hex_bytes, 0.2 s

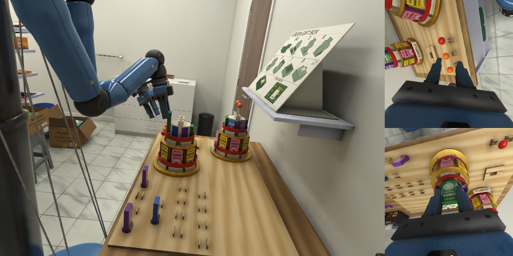R -77 283 950, 28 96 -1, 3 0 100, 35. L -163 371 1219, 52 81 -27, -68 58 45, 36. Base. Camera 523, 4 33 94, 99 -11 0

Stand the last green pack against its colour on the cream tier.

80C7F8864800800800A6F8008008008008008009EA800800800
